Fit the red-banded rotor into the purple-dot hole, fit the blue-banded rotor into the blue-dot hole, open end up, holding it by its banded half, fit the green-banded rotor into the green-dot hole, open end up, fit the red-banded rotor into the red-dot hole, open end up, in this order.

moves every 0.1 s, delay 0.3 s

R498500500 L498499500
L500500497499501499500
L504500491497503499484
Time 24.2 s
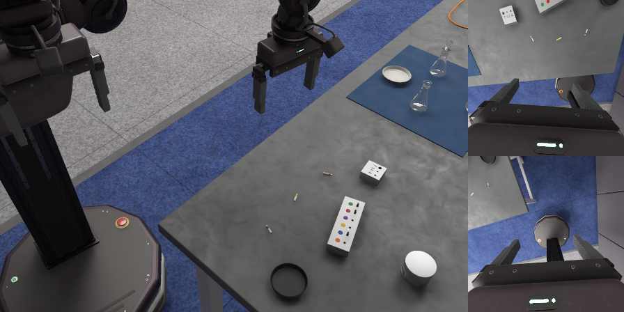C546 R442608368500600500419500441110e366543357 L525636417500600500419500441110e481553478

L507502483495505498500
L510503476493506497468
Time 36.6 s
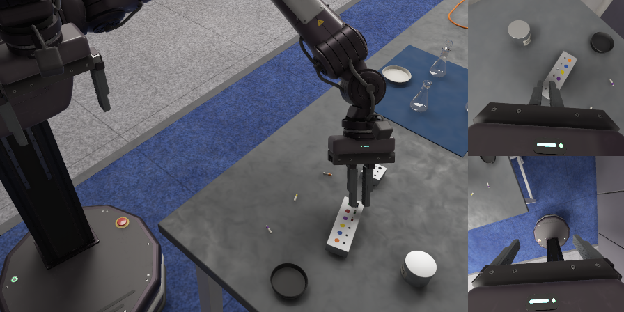C546 R442608369500600500419500441110e366543357 L560671380503582443400500495014e502582468

hold
hold
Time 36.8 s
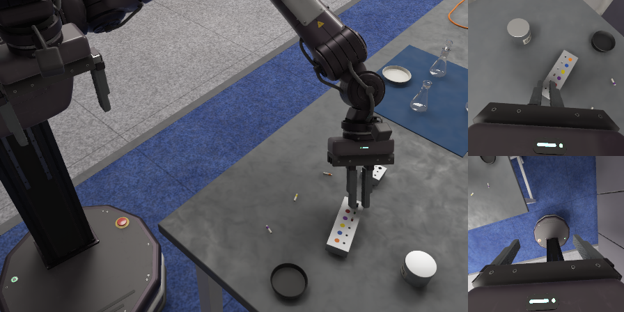C546 R442608369500600500419500441110e366543357 L560672381503582443400500495014e503582468

L499498500500500500486
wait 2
L498499501
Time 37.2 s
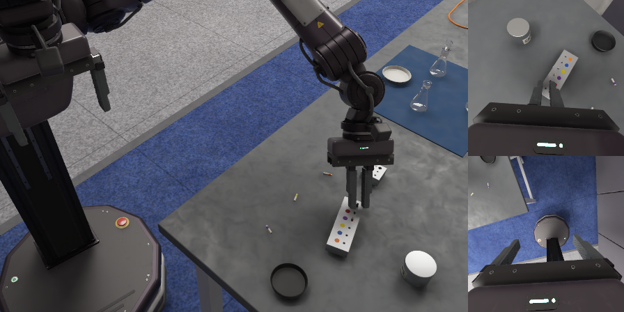C546 R442608369500600500419500441110e366543357 L560672381503582443400500495014e503583468

hold
hold
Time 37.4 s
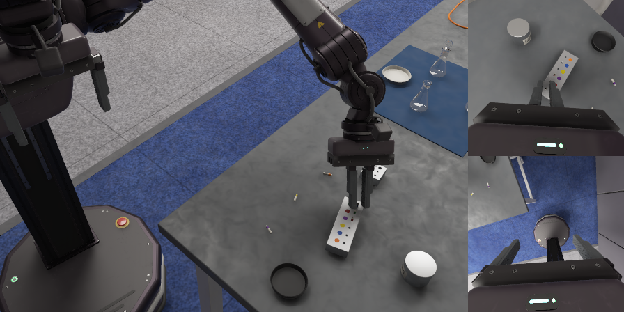C546 R442608369500600500419500441110e366543357 L560672380503582443400500495014e503583468

hold
hold
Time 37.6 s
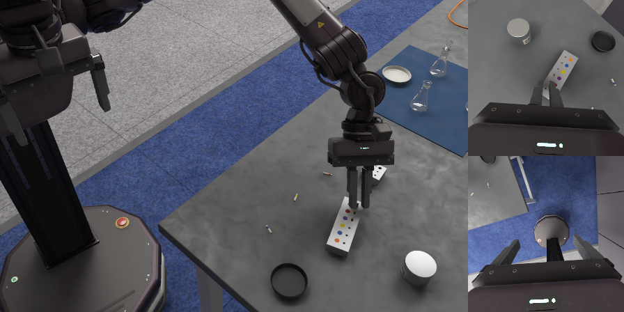C546 R442608369500600500419500441110e366543357 L560672381503582443400500495005e503583468

hold
L499497500
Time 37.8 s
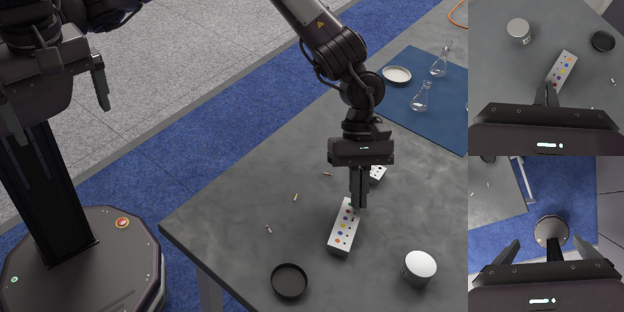C546 R442608369500600500419500441110e366543357 L560672381503582443400500495003e503583468

L499494500
L498492500
L498491501
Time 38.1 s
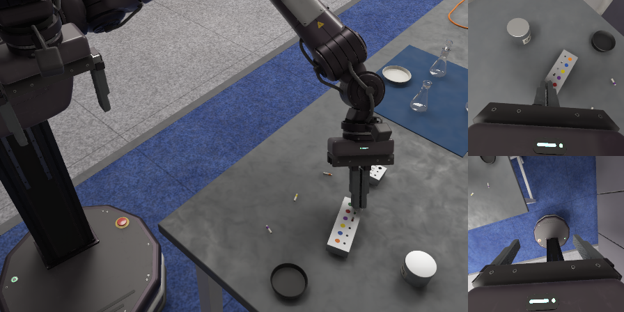C546 R442608369500600500419500441110e366543357 L560672381503582443400500495003e503583468

L498490499
L497489497
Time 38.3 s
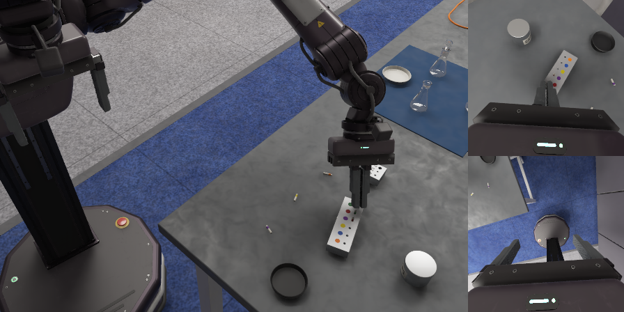C546 R442608369500600500419500441110e366543357 L560671380503582443400500495003e502582468

L494491491
L490493485
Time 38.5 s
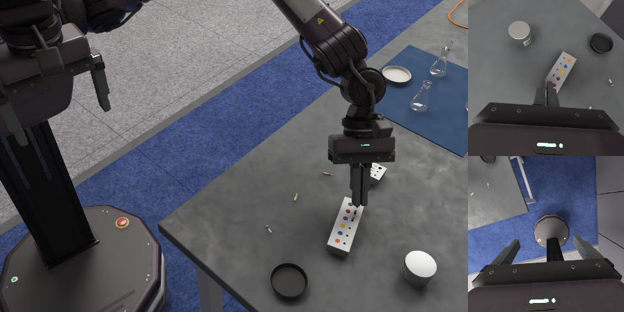C546 R442608369500600500419500441110e366543357 L560670381504582443400500495003e502582469

L488496480
L488498477
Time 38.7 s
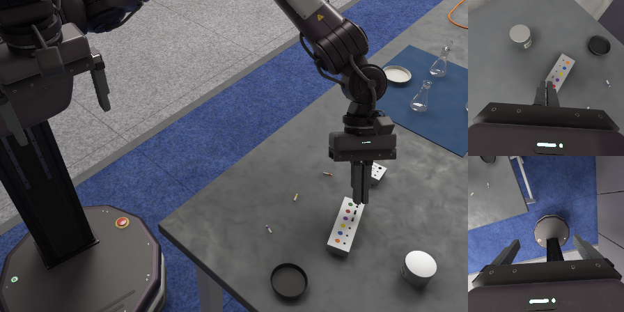C546 R442608369500600500419500441110e366543357 L560667380503582443400500495003e502581469

L487500477
L488501478
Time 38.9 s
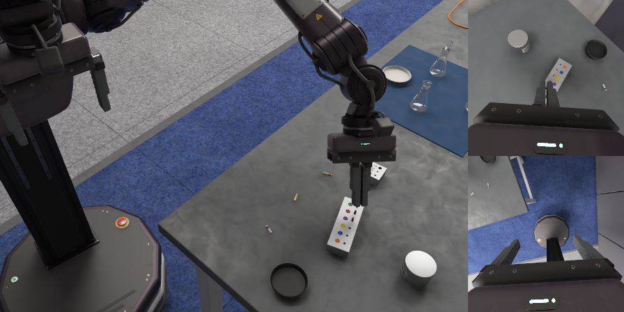C546 R442608369500600500419500441110e366543357 L558666376503582443400500495003e502580467

L491503485
L495505493
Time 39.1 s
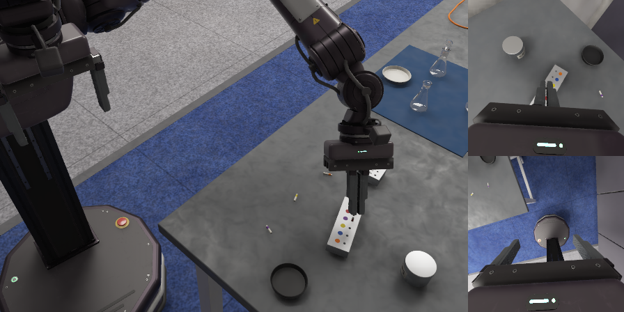C546 R442608368500600500419500441110e366543357 L556666371503582443400500495003e502579464

L498505499
L499502500
